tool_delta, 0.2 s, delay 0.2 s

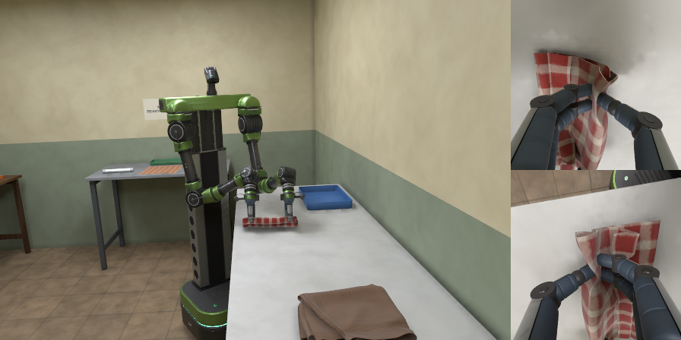R -49 654 1830, 0 100 -4, 2 4 100, 0, tips 0 -7 141, 12 9 144, -12 11 145. L 146 655 1821, 0 100 -4, -1 -4 -100, 2, tips 0 9 142, 12 -11 144, -12 -10 144. Base. Camera 709, -1 21 98, 100 4 0

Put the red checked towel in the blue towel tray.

R494487463507499498500t500517491i500483492m500481491 L507512463493500498498t500480489i500517492m500515493 B500500500
